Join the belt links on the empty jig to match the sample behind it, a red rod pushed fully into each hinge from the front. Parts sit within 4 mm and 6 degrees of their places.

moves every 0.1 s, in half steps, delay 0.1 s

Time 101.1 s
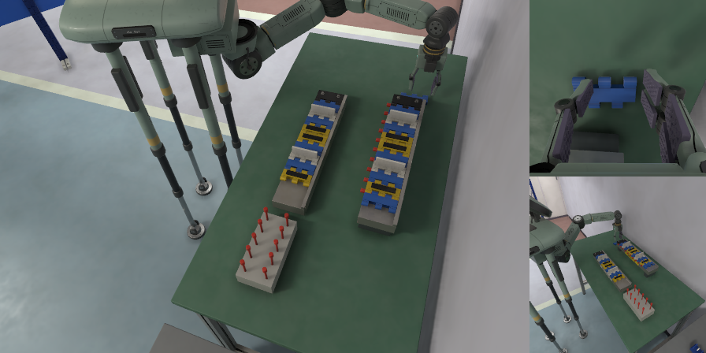C555 R612748510500600500596500472060e539693564

hold
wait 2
R500506500
R499514502
R499526502500498500500
R499532502
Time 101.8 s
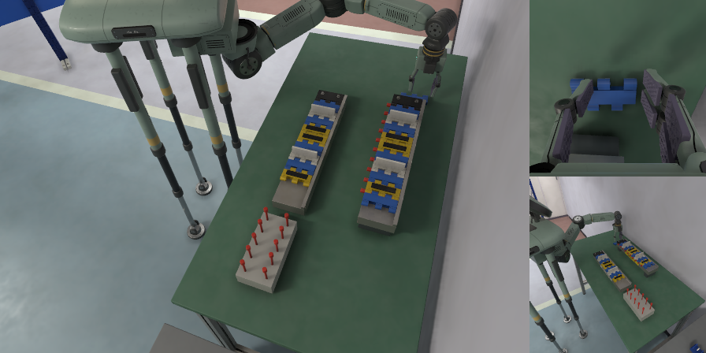C555 R612749510500600500596500471060e540693564

R500528500
R500518500
R500510500
hold
hold
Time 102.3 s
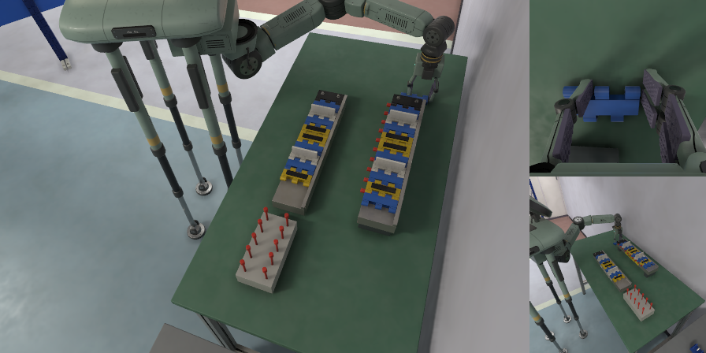C555 R612756510500600500596500472060e540696565

R500498500500500500484
hold
hold
hold
hold
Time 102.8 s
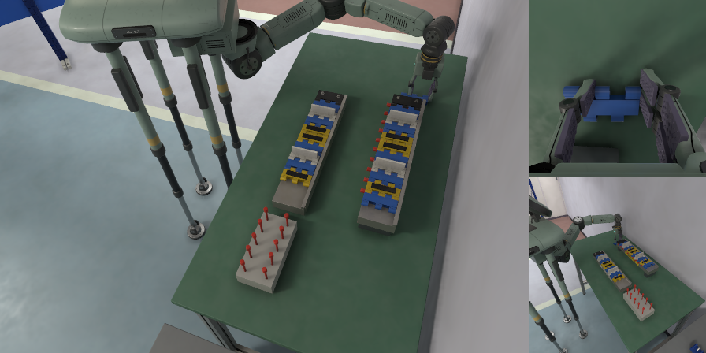C555 R612755510500600500596500472053e540696565

hold
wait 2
R496492498500502500500
R494478495500506500500
R484456486500512500500
R474436479501518503500
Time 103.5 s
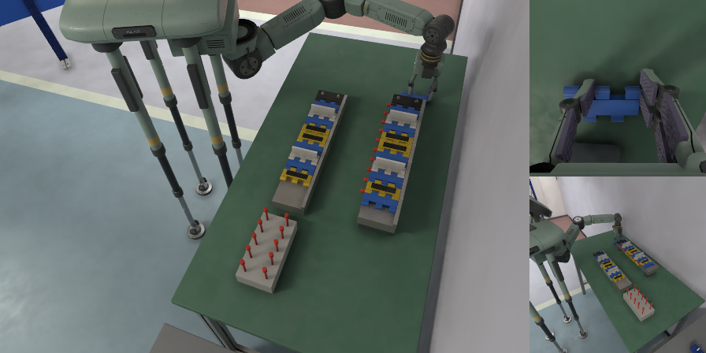C555 R611753510501600500595499470053e540695565

R467418471501524503500
R460406466500532500500
R449404457500540500500
R437406446499548502500
R423428433499558502500
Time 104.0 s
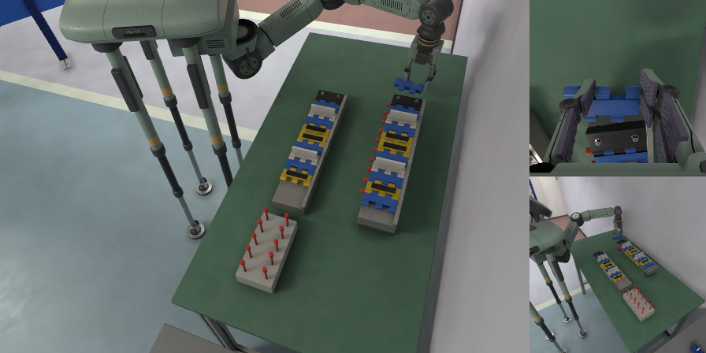C555 R601731501501600500584500446053e536684563

R412448424499568502500
R404460418502574501500
R399466414499578502500
R400480416499578502500
R397492413499580502500e516508461
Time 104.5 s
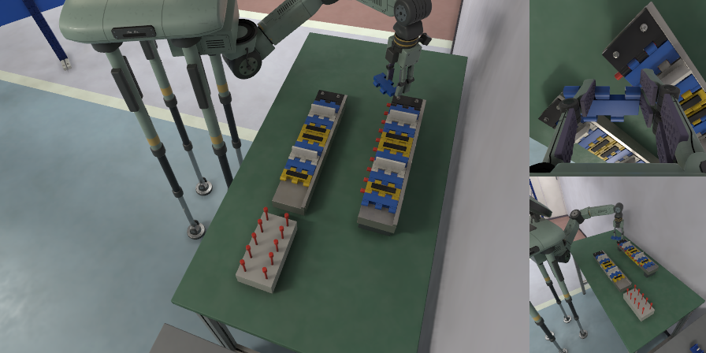C555 R577716481501600500535500406053e534677558

R397504413499578502500e522514453
R395512412499580502500e522514444
R399518414499578502500e520516437
R395520412499578502500e521520426
R399522414500576500500
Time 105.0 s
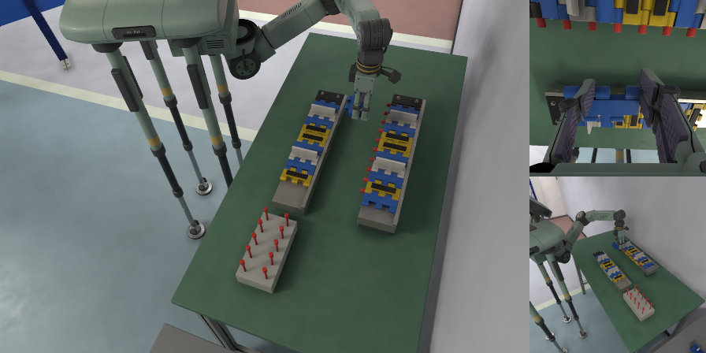C555 R549717457500600500461500408053e539680544

R399526414499578502500
R397530413499580502500
R402530417497576501500
R400534416497576501500
R401538414500576500500
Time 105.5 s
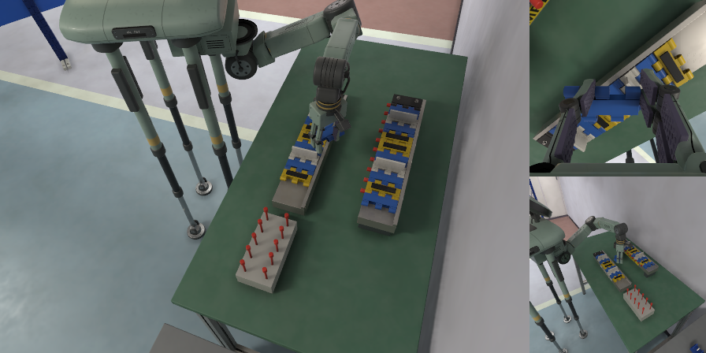C555 R521724434500600500409500458053e542685519

R405544419500572500500
R415550427497566501500
R426548437497558501500
R442542449497546501500
R462528467497528501500
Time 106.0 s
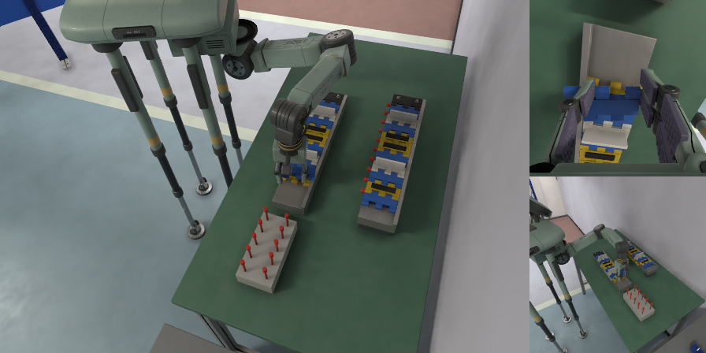C555 R498735415500600501402500518053e536692493

R480516482497516501500
R493506492
hold
hold
R502502505
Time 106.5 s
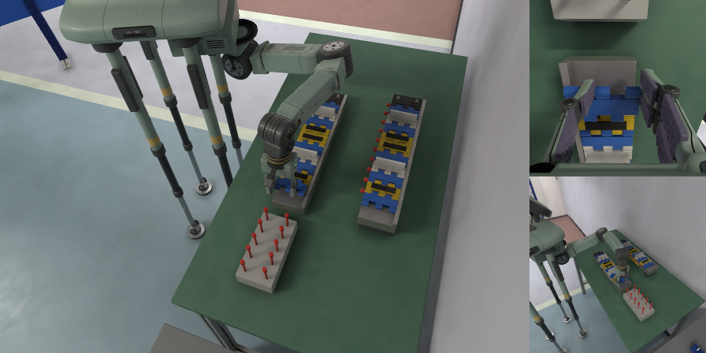C555 R490741409500600500407500537053e534695487

R503506508
R507512510
R506518511
R502520510
R502518505
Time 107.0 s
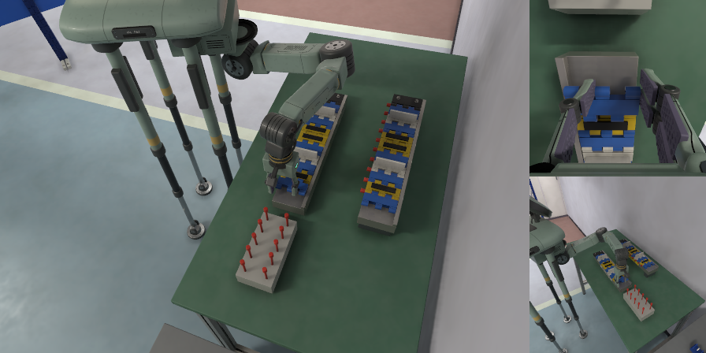C555 R491743411500600499407500537053e536696489

R501514503
R502510501
hold
R500502500
hold
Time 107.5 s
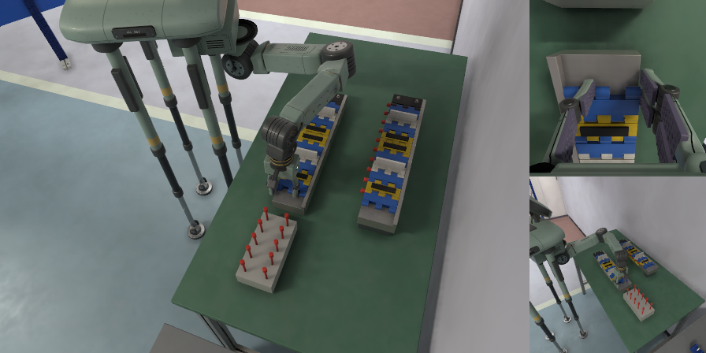C555 R491747412500600500407500536053e536698490

hold
R500500500500500500510
R500500500500500500506
hold
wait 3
R500490500
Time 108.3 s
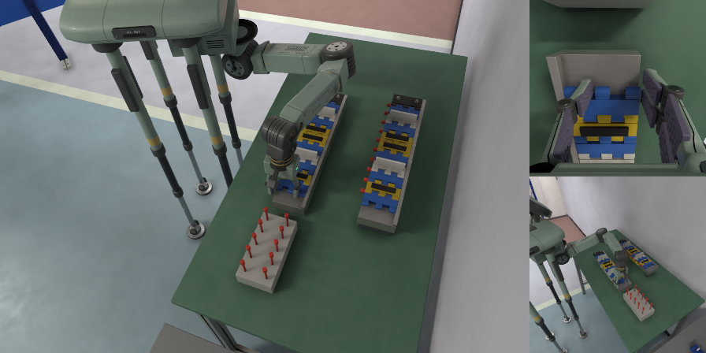C555 R491747412500600500407500537059e536698490

R498476499
R494458504
R487450514e495482502
R468460531
R449478549
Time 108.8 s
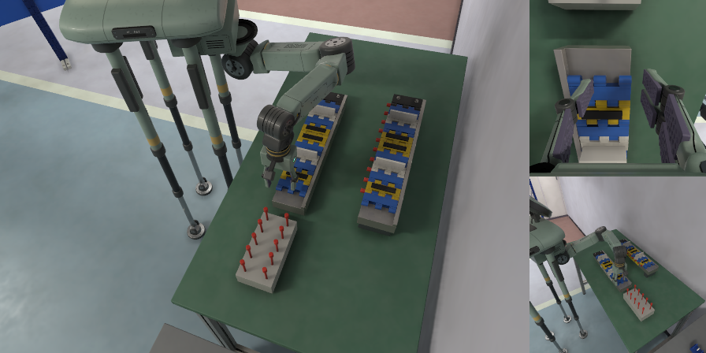C555 R489737414500600499407500536059e535694490

R431496563
R422508570
R430514567
R442514555
R461512537
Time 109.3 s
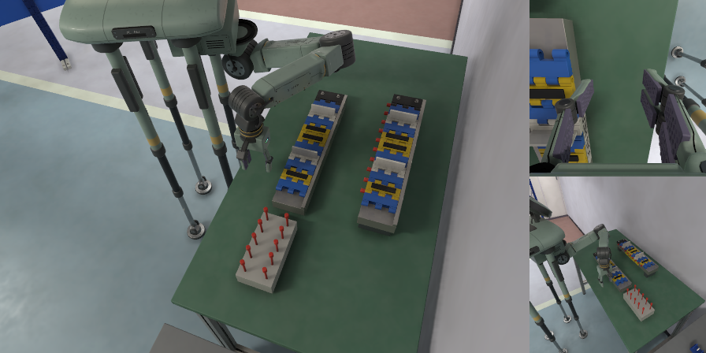C555 R471738431500600499407501537059e536691493

R477508520
R491502509
hold
R500500500
hold
hold
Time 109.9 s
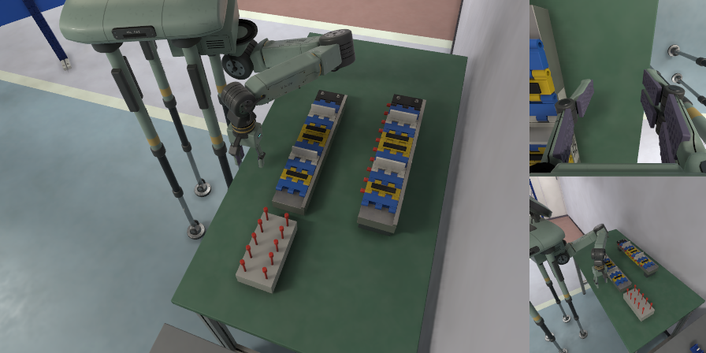C555 R467739435500600500407500536059e535690493

B499498500
B496495500
B493492500
B490489500
B488486500
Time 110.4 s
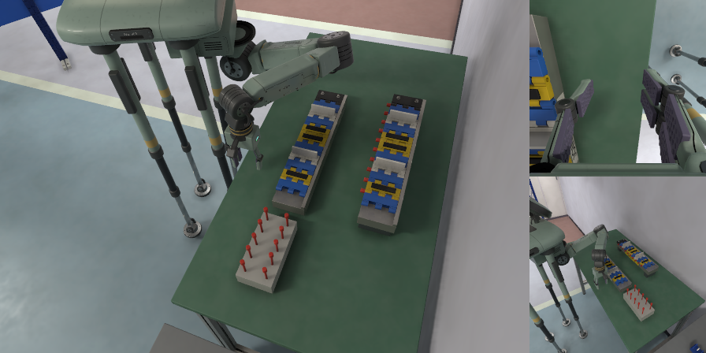C555 R465739432500600500407500537059e534690491

B485482500
B483479500
B480477500
B478474500
B476472500
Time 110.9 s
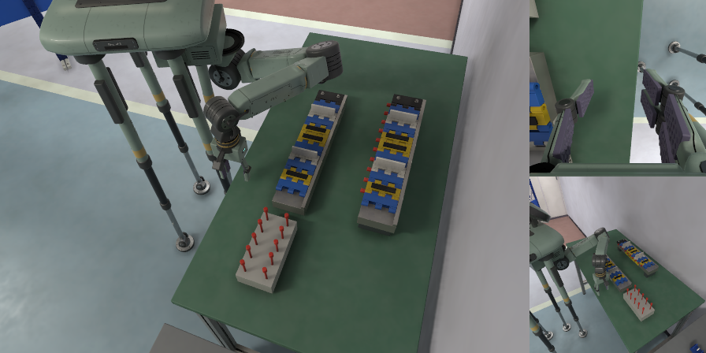C555 R455739422500600500407500537059e525690482

B474469500
B472467500
B470465500
B468462500
B467460500
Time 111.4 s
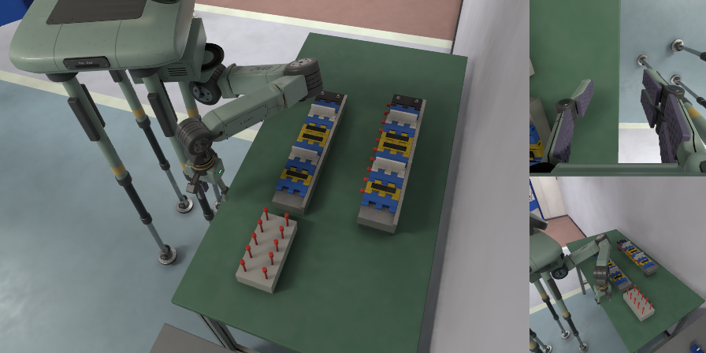C555 R440739404500600500407500537059e510690465

B466459499
B465459499
B463457500
B462455500
B462455500
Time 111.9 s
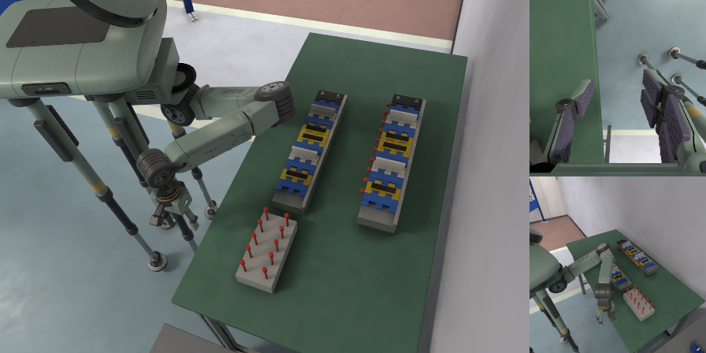C555 R420739382500600500407500537059e490690443

B463456500
B462455500
B462455500
B463456500
B463457500
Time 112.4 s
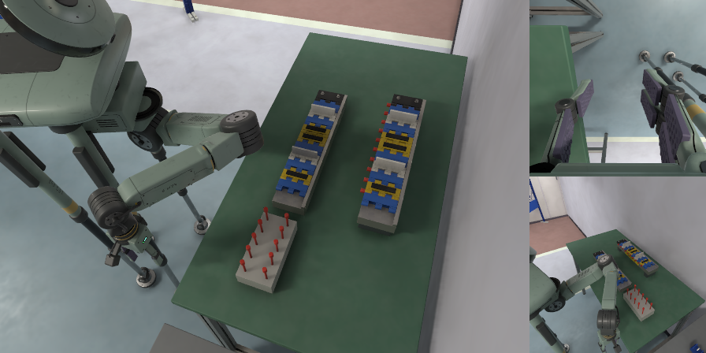C555 R398739357500600500407500537059e469690418

B464458500
B465458500
B466459500
B467461500
B469463500
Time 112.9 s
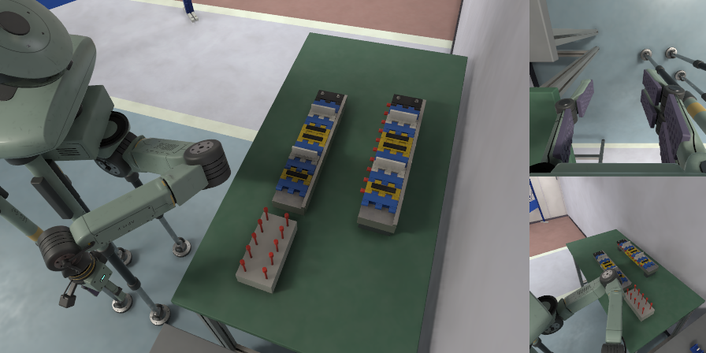C555 R378739335500600500407500537059e448690396

B470465500
B472468499
B474469499
B476471500
B479474500
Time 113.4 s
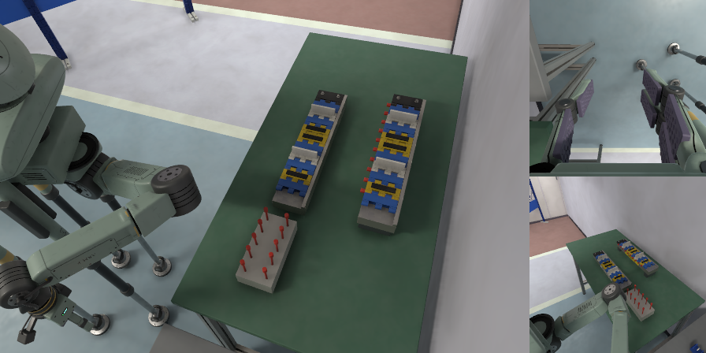C555 R362739317500600500407500537059e432690377

B480477500
R500500500 B483480500
B486483500
B489486500
B491490500
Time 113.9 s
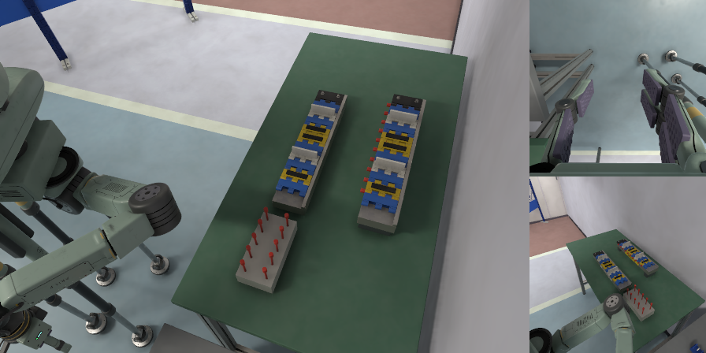C555 R353739307500600500407500537059e421690365

B493493500
B496496500
hold
hold
hold
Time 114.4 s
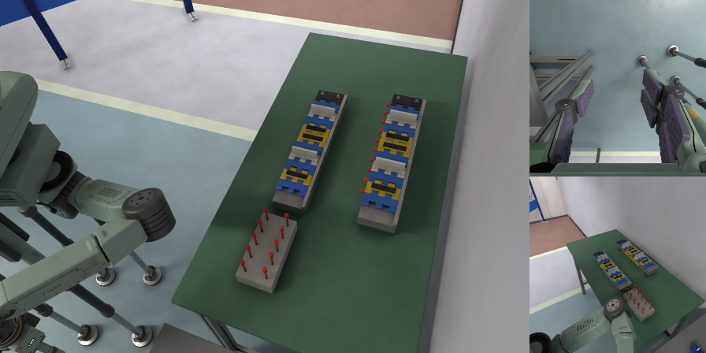C555 R350739304500600500407500537059e418690362

hold
hold
R507498503500502500463
R518496508499506497500
R539490511499514497500
R560486512498520495500
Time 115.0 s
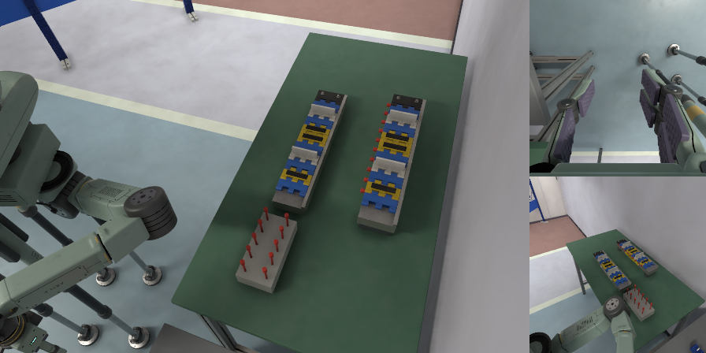C555 R352739305501600499408501539053e419690364

R582482514499524493500
R594480515499528493500
R611478518498530490500e521496578
R618478526499532488500e518490590
R623476535501534489500e515490597
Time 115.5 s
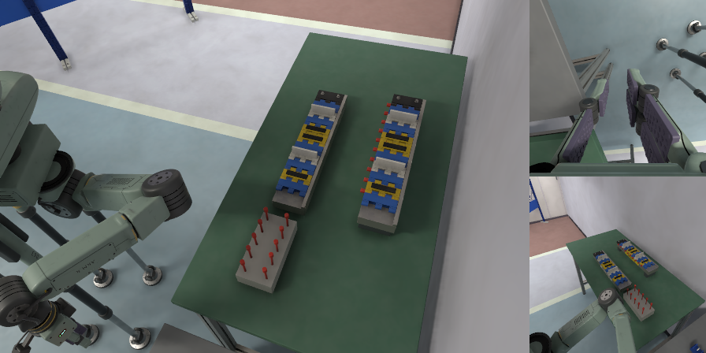C555 R371734308505600497418506557022e426692379

R623478544501534489500e508488603
R620482551501532487500e505500599
R618482559501532487500e497500602
R615484566503532488500e489496605
R611486575503532488500e485502603
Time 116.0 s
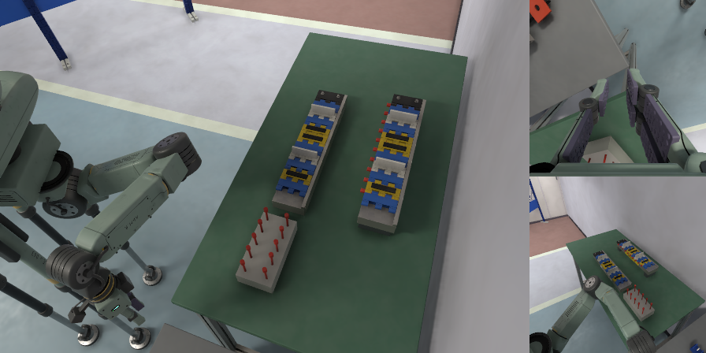C555 R407728321514599494443513581022e428692407

R605488584503532488500e475496607
R600488588504534486500e471504606
R591490593504534486500e465510599
R586492599504534486500e456508601
R579494605507536485500e454518595
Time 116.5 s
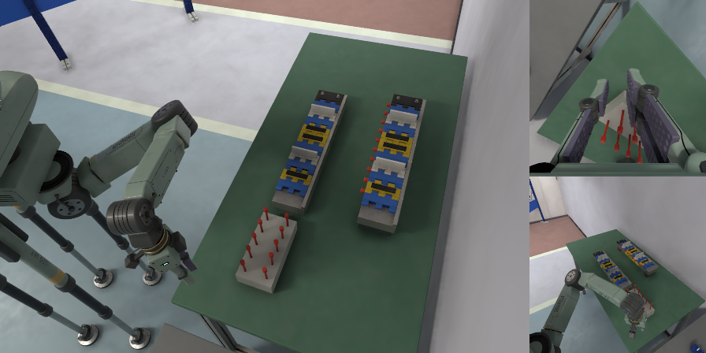C555 R436725343522597491472516595022e421693436

R576496608508540484500e455532587
R577498606510542483500e459544578
R582500604510542483500
R589502589510538483500
R593502576510534483500
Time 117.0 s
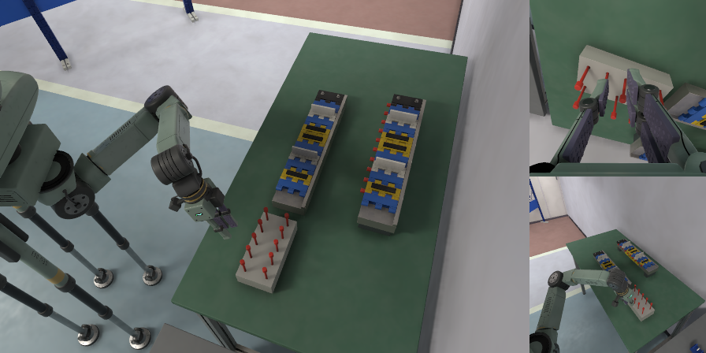C555 R455724369531594487506511599022e410702459

R585502559509530486500
R571502546510524489500
R548502529506514492500
R526502514503508495500
R512500503502504496500
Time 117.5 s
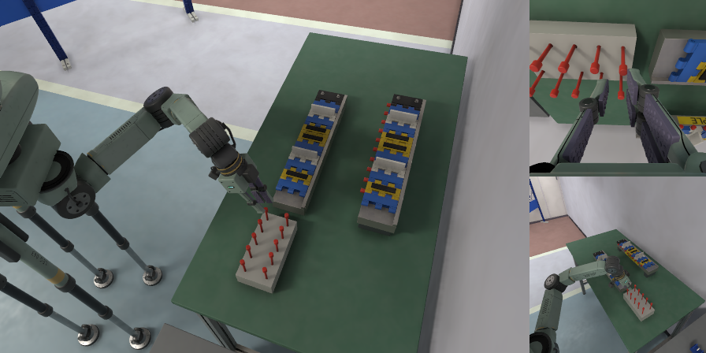C555 R478724388538591484535501594022e407708464

R503500499
hold
hold
R501506498
R499512497
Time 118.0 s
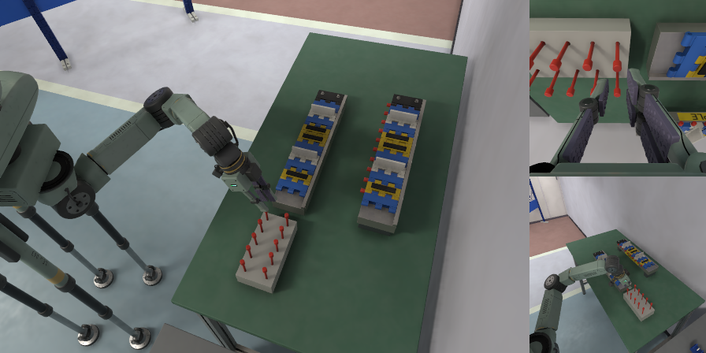C555 R479724388539591484537500593022e407708464

R498522499
R498528499
R500524500
R500514500
R500508500
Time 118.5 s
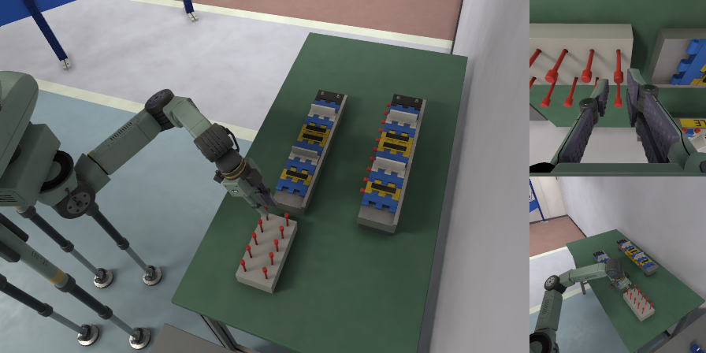C555 R479730388539591484537500593022e406711465

hold
R500500500
R500500500500500500485
hold
R500500500
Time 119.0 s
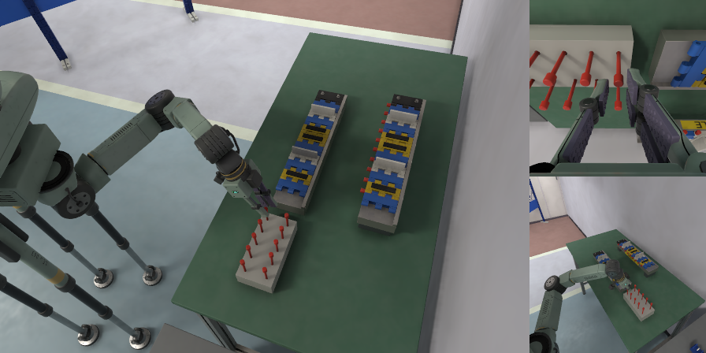C555 R479731388539591484537500593020e406711465

hold
hold
hold
hold
hold
R500484500
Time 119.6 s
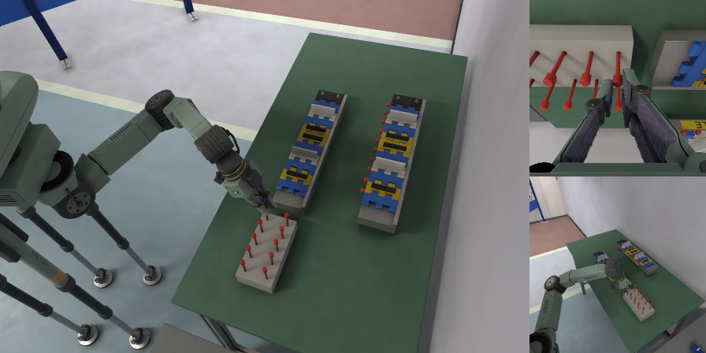C555 R479731388539591484537500593010e406711465

R500464500
R500432500
R500410504500498500500
R500414520494486499500e497462492
R503434541486472498500
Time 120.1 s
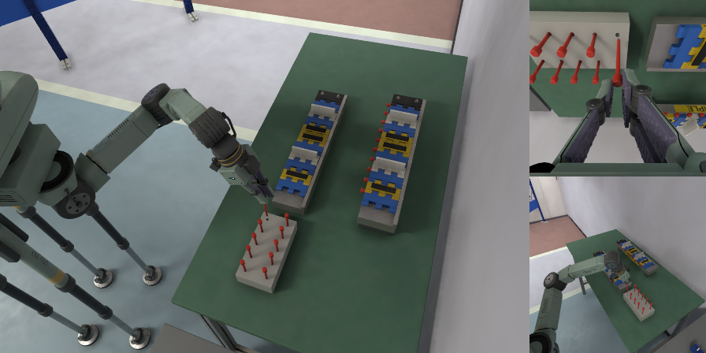C555 R479715389540590485535501594010e407703462

R508464572475456497500
R509490595466442497500
R510508606459436499500
R512514611454434499500
R511514611452434500500
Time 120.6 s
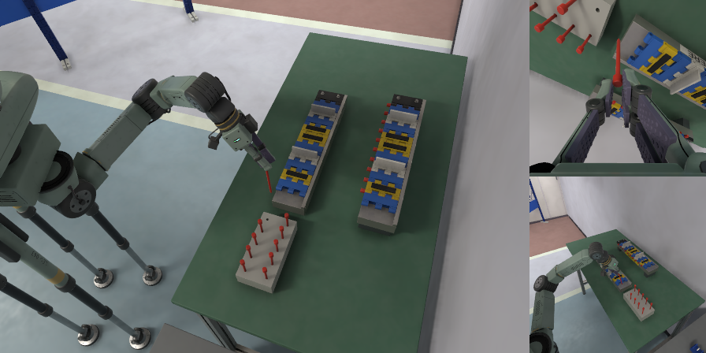C555 R481709409548585481494525597010e397706472

R511514611452436500500e447564539
R511516609451438502500
R511518611448438502500
R509520610446440502500
R509522610446444503500
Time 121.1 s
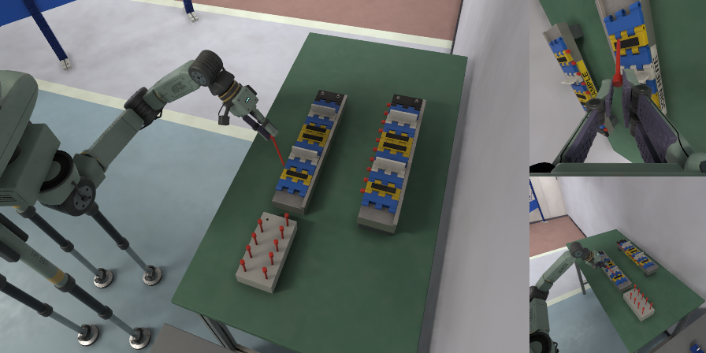C555 R484713439561576476444562555010e382723482

R511526611443446504500
R511530609443446504500
R511534609441448504500
R510536608438450505500
R511540611436452506500e490548493
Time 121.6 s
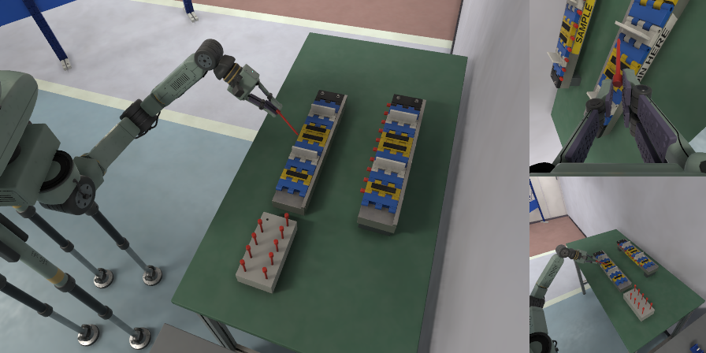C555 R488721472573562471431568476010e372737485

R510542612435452507500
R510546608435456507500
R510550608435458507500
R510560597441466508500
R508566579451472506500
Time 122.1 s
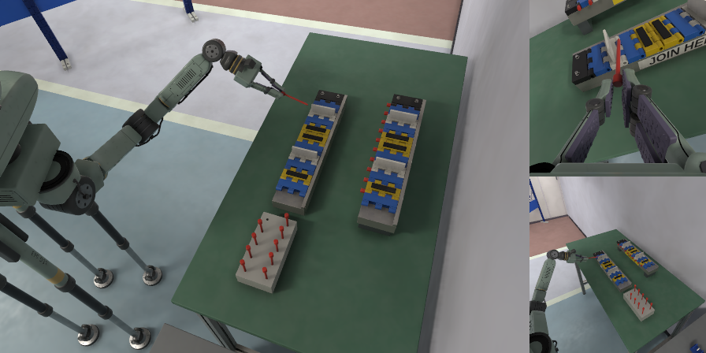C555 R490733499580550468448533421010e371747483

R506568562461478504500
R504560544472484503500
R503544526483490503500
R502524514490494502500
R502510505
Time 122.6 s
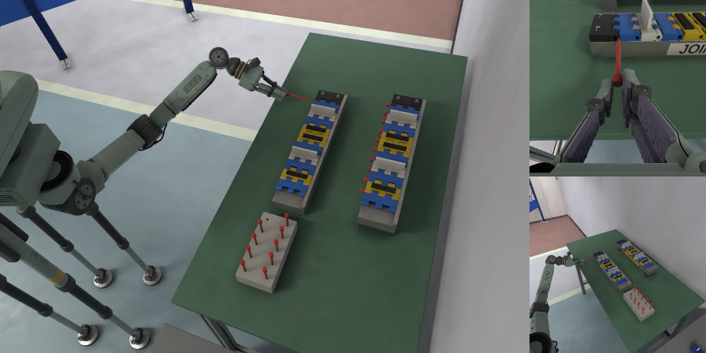C555 R492749515584543467463501407010e373751481

hold
hold
hold
R501500498
R503500497497500501500
R508498497497498503500
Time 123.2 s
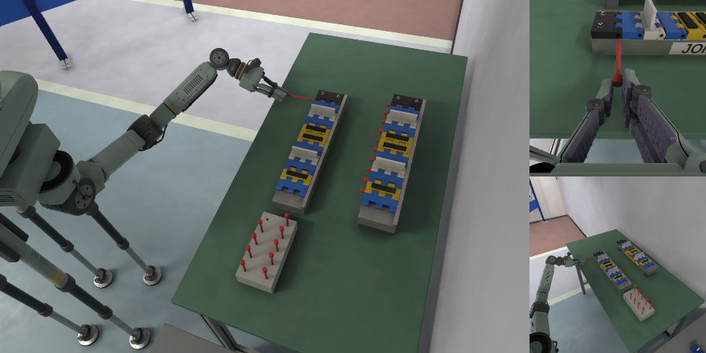C555 R492750515584542467464500407010e373751481

R511498494497498503500
R514498493497498503500
R517500492
R524500491
R533500486
